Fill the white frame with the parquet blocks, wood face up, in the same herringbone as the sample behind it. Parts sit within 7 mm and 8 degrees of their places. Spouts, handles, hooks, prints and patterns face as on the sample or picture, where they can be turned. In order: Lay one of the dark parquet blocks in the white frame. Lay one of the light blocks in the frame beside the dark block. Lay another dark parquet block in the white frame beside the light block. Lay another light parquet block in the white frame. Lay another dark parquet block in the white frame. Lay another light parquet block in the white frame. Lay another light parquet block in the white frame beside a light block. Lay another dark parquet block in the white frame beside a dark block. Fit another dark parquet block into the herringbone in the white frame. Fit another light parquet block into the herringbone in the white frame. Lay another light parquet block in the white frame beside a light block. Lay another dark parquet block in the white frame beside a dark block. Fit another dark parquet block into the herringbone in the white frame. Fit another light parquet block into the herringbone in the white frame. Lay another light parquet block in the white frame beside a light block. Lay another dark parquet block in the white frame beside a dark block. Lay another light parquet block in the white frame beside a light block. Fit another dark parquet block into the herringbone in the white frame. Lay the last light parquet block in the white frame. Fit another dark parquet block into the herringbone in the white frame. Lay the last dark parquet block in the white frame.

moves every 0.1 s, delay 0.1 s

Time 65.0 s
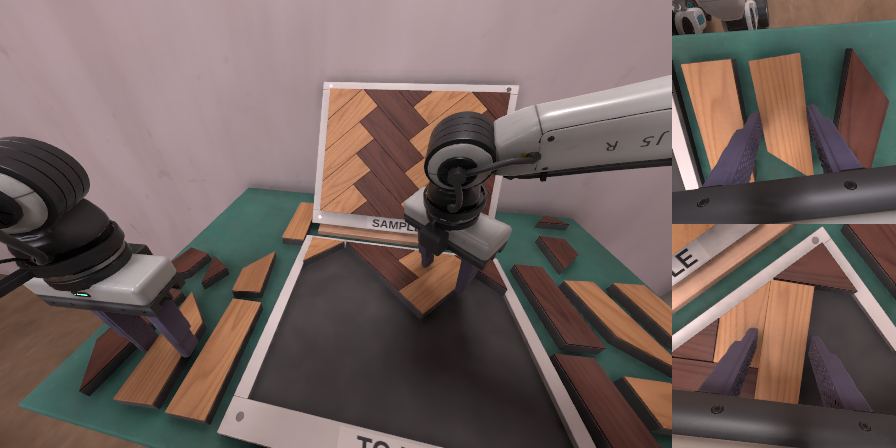C537 R555584318528594519556500417061e597498268 L442589287500600500401500511053e373535261

R517488500499496502508 L501479501500499500500
R531491501498492503500 L506480504500494500500
R544494503496488504500 L512485508500487500500
R553496506495486505500 L522490515500475500500e517483525
R556497508495485505500 L532493522500465500500
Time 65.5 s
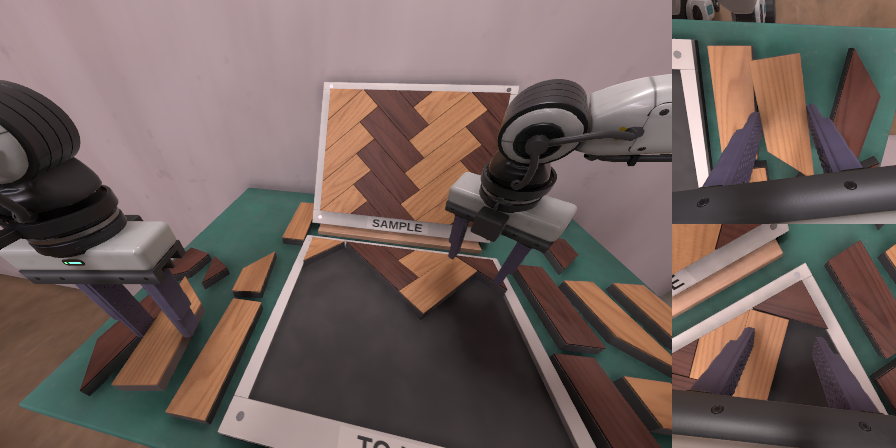C537 R572579319520596519568500427069e611501259 L446580290500600500400500495053e376532265

R556499511495485504500e528518476 L538494525500459500500
R556500513495484504500 L540496527500455500500
R555500516494484503500 L540497528501453499500
R554502518494484503500 L541498528501453499500
R553505521494484502500 L541500528501453499500e538484524
